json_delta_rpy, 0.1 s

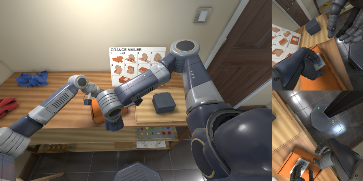R 384 -26 949, 74 3 -67, -67 4 -74, 19, tips 15 30 124, 21 64 125, 4 64 125, -13 64 122, -28 66 109. L 495 0 889, -7 10 -99, 2 100 10, 30, tips 15 -24 124, 21 -70 125, 4 -68 124, -12 -70 122, -27 -72 109. Base. Head -21 49. Camera 106 -28 1444, 61 -24 -75, -36 -93 0

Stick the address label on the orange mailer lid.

{"right": {"position": {"x": 0.3, "y": -2.0, "z": 0.5}, "rotation": {"roll": 0.0, "pitch": 0.0, "yaw": -0.5}, "grip": 0.50, "thumb": {"thumb_x": 0.0, "thumb_y": -7.0, "thumb_z": 0.0}, "index": {"index_x": 0.0, "index_y": 7.0, "index_z": 0.0}, "middle": {"middle_x": 0.0, "middle_y": 8.0, "middle_z": 0.0}, "ring": {"ring_x": 1.0, "ring_y": 1.0, "ring_z": 0.0}, "little": {"little_x": 0.0, "little_y": 3.0, "little_z": 0.0}}, "left": {"position": {"x": -0.4, "y": 3.5, "z": 14.8}, "rotation": {"roll": -0.1, "pitch": -0.4, "yaw": 0.5}, "grip": 0.57, "thumb": {"thumb_x": 0.0, "thumb_y": 2.0, "thumb_z": 0.0}, "index": {"index_x": 0.0, "index_y": -4.0, "index_z": 0.0}, "middle": {"middle_x": 0.0, "middle_y": -4.0, "middle_z": 0.0}, "ring": {"ring_x": 0.0, "ring_y": -2.1, "ring_z": -1.0}}}
